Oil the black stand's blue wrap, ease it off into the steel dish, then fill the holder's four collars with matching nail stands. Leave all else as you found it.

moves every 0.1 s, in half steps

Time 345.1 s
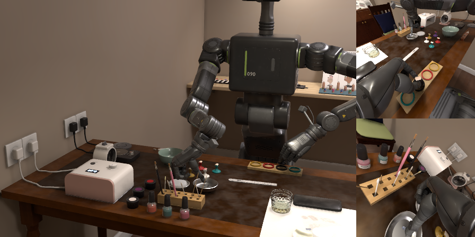C516 R504661591501600495401500487051t506472614i519531581m506544574r490540566l479539559e516615676 L601654639467586540577500564000t515464625i516445626m506454563r490458556l478458551e704577642

R507516502i500502495
R507516502i500502496
R504510502i500502496
R503506503i500502496
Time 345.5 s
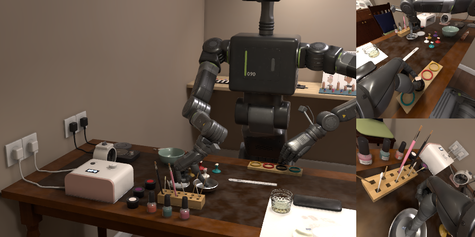C516 R505664591501600495401500487052t506472614i519533575m506544574r490540566l479539559e517616676 L601654639467586540577500564000t515464625i516445626m506454563r490458556l478458551e704577642

R500504503
R499504501
hold
hold
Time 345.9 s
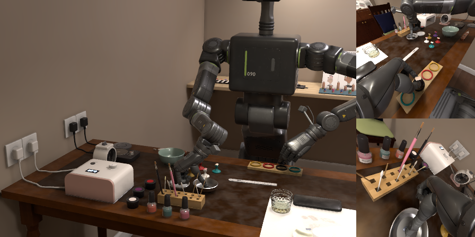C516 R505665591501600495401500487053t506472614i519535573m506544574r490540566l479539559e518616676 L601654639467586540577500564000t515464625i516445626m506454563r490458556l478458551e704577642

hold
hold
hold
R498498504500498500500
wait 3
R500500500
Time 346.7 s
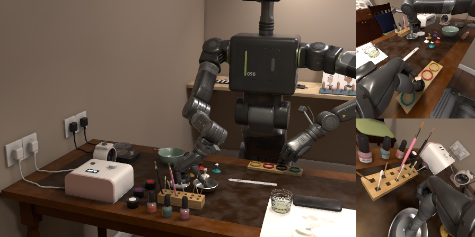C516 R505665592501600495401500486053t506472614i519535573m506544574r490540566l479539559e517616677 L601654639467586540577500564000t515464625i516445626m506454563r490458556l478458551e704577642

R500500500499500499500
Rt499500500
R499500501t498500500
Rt499500500
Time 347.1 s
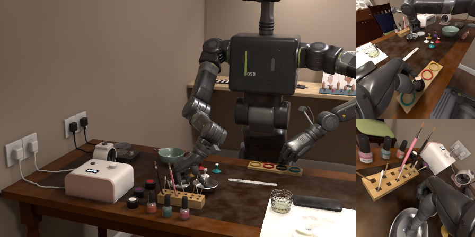C516 R505665591501600495401501486052t505472615i519535573m506544574r490540566l479539559e517616676 L601654639467586540577500564000t515464625i516445626m506454563r490458556l478458551e704577642

Rt499500500
Rt498500499
R497500505t498499499
R498500507
R498498507501502501500t494500498
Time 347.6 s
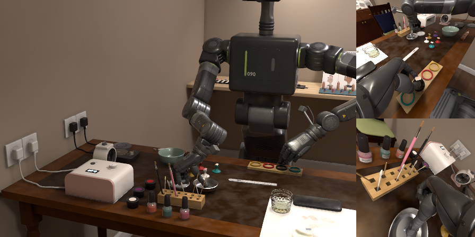C516 R505666592501600495401501486053t504472614i519535573m506544574r490540566l479539559e517616677 L601654639467586540577500564000t515464625i516445626m506454563r490458556l478458551e704577642

R499498508t491501497
R499498508t491502498
R498498510t503500501
R498498510t509499502
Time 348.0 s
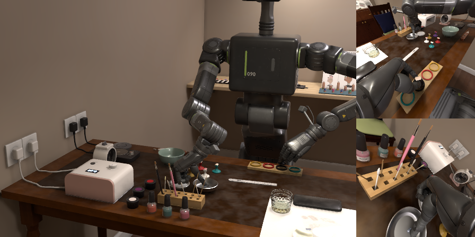C516 R505665593501600495401500487051t496473612i519535573m506544574r490540566l479539559e517617678 L601654639467586540577500564000t515464625i516445626m506454563r490458556l478458551e704577642

R497498511t509499502
R498490510
R499484508t498501500
R500478506t500500501
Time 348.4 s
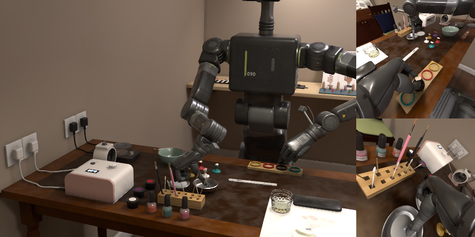C516 R505664595501600495401500487052t504472614i519535573m506544574r490540566l479539559e516618679 L601654639467586540577500564000t515464625i516445626m506454563r490458556l478458551e704577642

R498476504t501500500
R499482501t503498500
R499492501
hold
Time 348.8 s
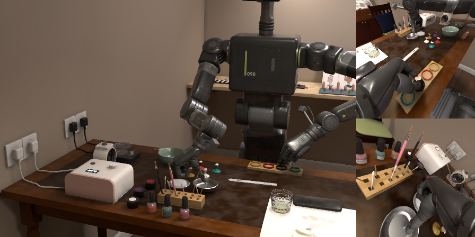C516 R505661595501600495401500487049t506475616i519535573m506544574r490540566l479539559e515618679 L601654639467586540577500564000t515464625i516445626m506454563r490458556l478458551e704577642

hold
hold
R506508500499498501500
R510516499
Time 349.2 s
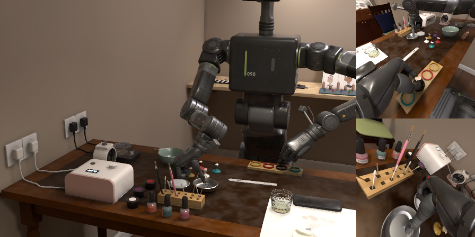C516 R505662595500600495401500486049t506475617i519535573m506544574r490540566l479539559e515618679 L601654639467586540577500564000t515464625i516445626m506454563r490458556l478458551e704577642

R508518501
R503512500
R501508501
R499506501
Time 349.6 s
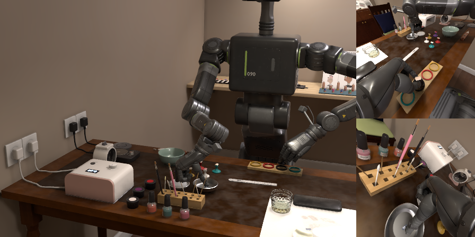C516 R506665595500600495401499486050t506475616i519535573m506544574r490540566l479539559e517619679 L601654639467586540577500564000t515464625i516445626m506454563r490458556l478458551e704577642

R497504500
R497502497t500495496
R497502497t500495496
R498500494t500495497
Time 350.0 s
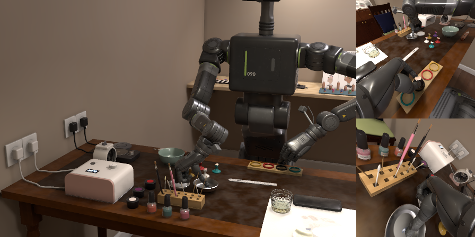C516 R506666594500600495401500486054t506470613i519535573m506544574r490540566l479539559e517618679 L601654639467586540577500564000t515464625i516445626m506454563r490458556l478458551e704577642

R498498494t499498499
R496496496t500501501
R496498496t500501501
R496498496t500502501
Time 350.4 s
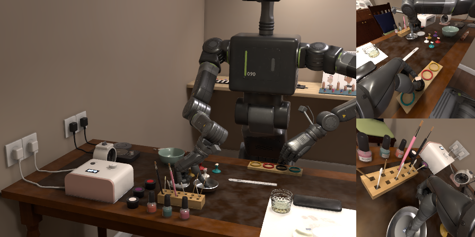C516 R506665592500600495401500486053t505472614i519535573m506544574r490540566l479539559e517617677 L601654639467586540577500564000t515464625i516445626m506454563r490458556l478458551e704577642

R496498496
R496500496t499501500
R496500496t496501500
R495498494t494502500
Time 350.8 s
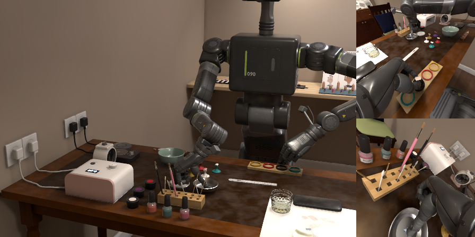C516 R505665591500600495401500486052t502473614i519535573m506544574r490540566l479539559e518616676 L601654639467586540577500564000t515464625i516445626m506454563r490458556l478458551e704577642

R495498494t496503500
R496498496t497502500
R497500497t498502500
R497498497t499501500
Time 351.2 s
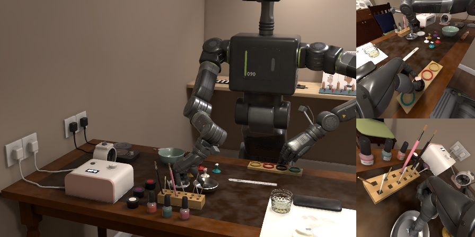C516 R504665590500600495401500486049t497475614i519535573m506544574r490540566l479539559e518615675 L601654639467586540577500564000t515464625i516445626m506454563r490458556l478458551e704577642

R497498497t500501501
Rt501501501
Rt502501501
hold
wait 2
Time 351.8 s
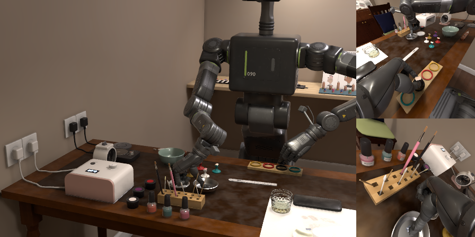C516 R504665589500600495401500486049t498476614i519535573m506544574r490540566l479539559e519614674 L601654639467586540577500564000t515464625i516445626m506454563r490458556l478458551e704577642

R501498510
R503498516
R505494517499500499500
R505490517
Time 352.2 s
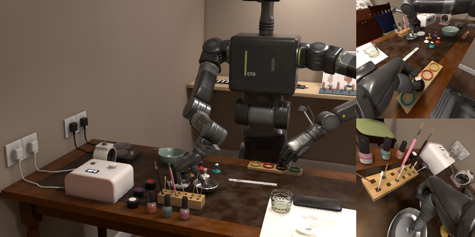C516 R505665592501600494401500486048t499476615i519535573m506544574r490540566l479539559e518616676 L601654639467586540577500564000t515464625i516445626m506454563r490458556l478458551e704577642

R503484516
R505480514t500500501
R502486509
hold
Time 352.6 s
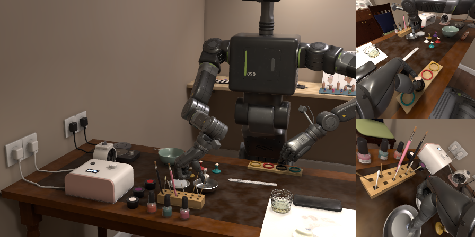C516 R506662594501600494401500486045t499480617i519535573m506544574r490540566l479539559e516618679 L601654639467586540577500564000t515464625i516445626m506454563r490458556l478458551e704577642

R499498501
hold
Rt500497498
hold
R499498501500502500500e495496497
R497498503500512500500
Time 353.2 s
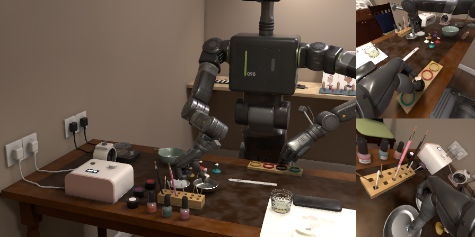C516 R506662594501600494401500487047t499477615i519535573m506544574r490540566l479539559e516618678 L601654639467586540577500564000t515464625i516445626m506454563r490458556l478458551e705577642

R494500505500522500500
R494500508500530500500 Lt502487496r500499500
R492500509500534500500
R490502509500536500500
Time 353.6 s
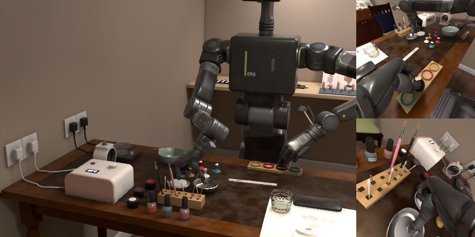C516 R504662595500600494400500507048t499477615i519535573m506544574r490540566l479539559e519615675 L601654639467586540577500564000t515464625i516445626m506454563r490457556l478458551e705577642

R491504508500532500500
R490504504501524501500
R487504501500516500500e501478483
R486506499e492482488
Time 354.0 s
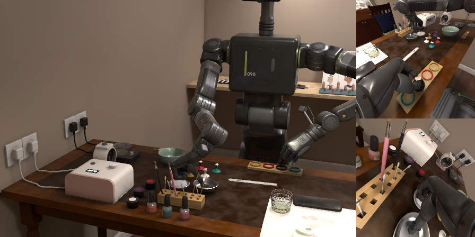C516 R502664595499600495403500526048t499477615i519535573m506544574r490540566l479539559e522611670 L601654639467586540577500564000t515464625i516445626m506454563r490457556l478458550e705577642

R486504496e492486491
R489502497
R490498498
R492498499
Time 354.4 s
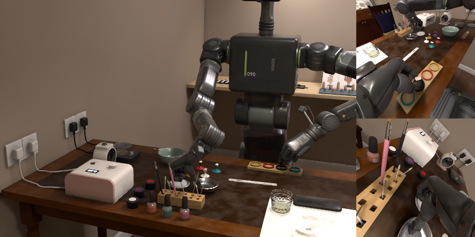C516 R500665594499600495403500526048t499477615i519535573m506544574r490540566l479539559e521609669 L601654639467586540577500564000t515464625i516445626m506454563r490457556l478458550e705577642

R492500499
R493498498
R494496500
R494494500
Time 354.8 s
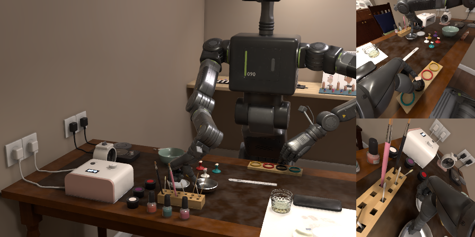C516 R499665594499600495403500526048t499477615i519535573m506544574r490540566l479539559e521608669 L601654639467586540577500564000t515464625i516445626m506454563r490457556l478458550e705577642

R494494500
R496494498
R497494500
R496494501
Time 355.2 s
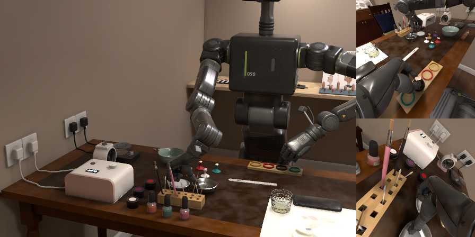C516 R498664593499600495403500526048t499477615i519535573m506544574r490540566l479539559e520607668 L601654639467586540577500564000t515464625i516445626m506454563r490457556l478458550e705577642

R496494501
R496494501
R496494501
hold
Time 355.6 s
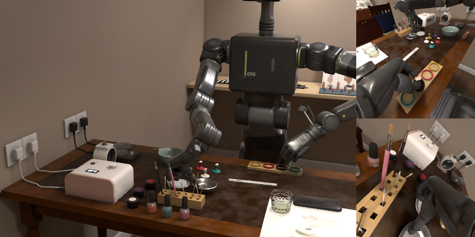C516 R497663593499600495403500526048t499477615i519535573m506544574r490540566l479539559e520607668 L601654639467586540577500564000t515464625i516445626m506454563r490457556l478458550e705577642

R499498501
hold
hold
R508496506
R515492511
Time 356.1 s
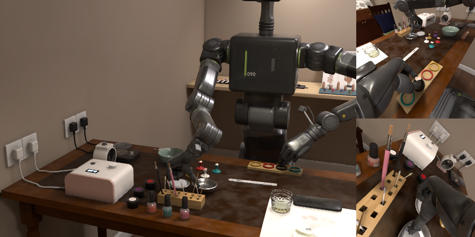C516 R498663593499600495403500526048t499477615i519535573m506544574r490540566l479539559e520607668 L601654639467586540577500564000t515464625i516445626m506454563r490457556l478458550e705577642

R518492514
R519490512
R519492512
R518492511
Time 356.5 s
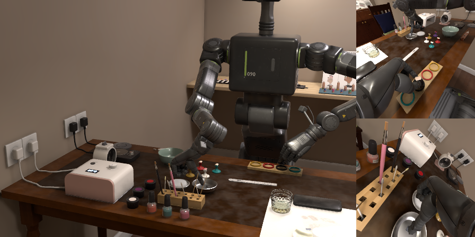C516 R502661595499600495403500526048t499477615i519535573m506544574r490540566l479539559e520610670 L601654639467586540577500564000t515464625i516445626m506454563r490457556l478458550e705577642

R509494508
hold
hold
hold
R506504500503490500500
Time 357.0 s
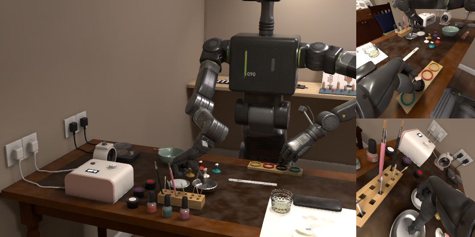C516 R503661596499600495403500525048t499477615i519535573m506544574r490540566l479539559e520611671 L601654639467586540577500564000t515464625i516445626m506454563r490457556l478458550e705577642

R511508501507480499500
R513512502507476499500
R508510501506476498500
R504510499504484499500
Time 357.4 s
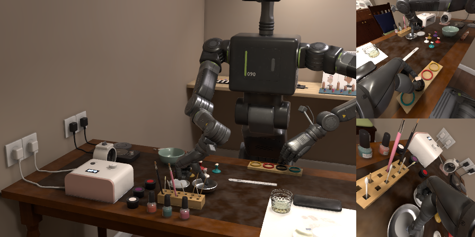C516 R506663596500600500400500509048t499477615i519535573m506544574r490540566l479539559e520613672 L601654639467586540577500564000t515464625i516445626m506454563r490457556l478458550e705577642

R501510499
R497506497
R495502497
R495498494
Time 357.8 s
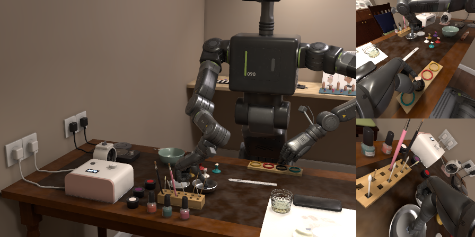C516 R505665595500600501400500508048t499477615i519535573m506544574r490540566l479539559e520612672 L601654639467586540577500564000t515464625i516445626m506454563r490457556l478458550e705577642

R495498494
R496500496
R496502498
R496500498
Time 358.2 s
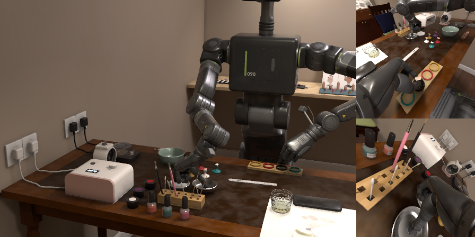C516 R505665594500600501400500508048t499476615i519535573m506544574r490540566l479539559e521611671 L601654639467586540577500564000t515464625i516445626m506454563r490457556l478458550e705577642

R495500497
R495502497
R495500497
R495500497t501501501
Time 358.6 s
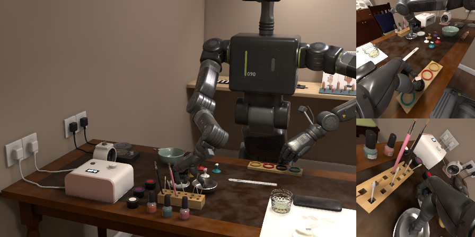C516 R504665593500600501400500508048t498476615i519535573m506544574r490540566l479539559e521610670 L601654639467586540577500564000t515464625i516445626m506454563r490457556l478458550e705577642

R495500497
R495500497
R495500497
R497500497t501502501
